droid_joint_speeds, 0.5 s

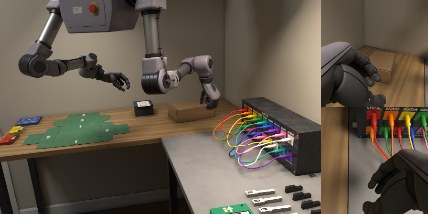R joints -15 6 113 2 -85 87, 359 -290 179, 14 55 -82, 22 -83 -52, 22, tips 15 28 124, 22 65 125, 5 65 125, -11 40 66, -27 37 59. L joints -43 5 135 52 -46 -11, 258 131 253, 10 -66 -75, -97 8 -21, 22, tips 15 -28 124, 22 -65 125, 5 -66 125, -11 -40 66, -27 -38 59. Torso joints 685. Base. Camera -904 -868 596, 79 53 -29, 54 -84 -6

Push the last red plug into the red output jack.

[-0.48, 0.03, 0.36, 0.78, 0.67, -1.62, 0.76, 0.000, 0.000, 0.000, 0.000, 0.000, 0.000, 0.000, 0.000, 0.000, 0.000, 0.000, 0.000, 0.000, 0.000, 0.000, 0.00, 0.00, 0.00, 0.00, 0.00, 0.00, 0.77, 0.000, 0.000, 0.000, 0.000, 0.000, 0.000, 0.000, 0.000, 0.000, 0.000, 0.000, 0.000, 0.000, 0.000, 0.000, 0.000, 0.000, 0.000, 0.000]
